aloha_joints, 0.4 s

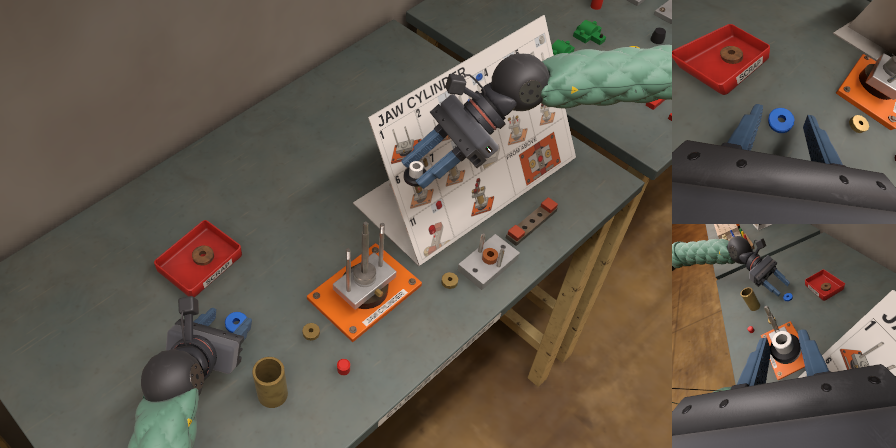R joints -45 112 62 119 -48 41 -25, 688 -233 1102, 36 76 -54, 90 -44 0, 37. L joints 90 50 -88 104 -69 38 -26, 839 85 906, 29 -78 -55, -94 -35 -1, 54. Torso joints 456. Base. Camera 257 503 2060, 39 -47 -79, -79 -61 -2
[1.567, 0.869, -1.527, 1.813, -1.199, 0.666, -0.453, 0.49, -0.779, 1.949, 1.088, 2.078, -0.841, 0.722, -0.439, 0.33, 0.456, 0.000, 0.000, 0.000]

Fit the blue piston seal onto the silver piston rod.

[1.558, 0.860, -1.531, 1.808, -1.208, 0.656, -0.454, 0.49, -0.778, 1.949, 1.088, 2.078, -0.841, 0.722, -0.439, 0.25, 0.456, 0.000, 0.000, 0.000]
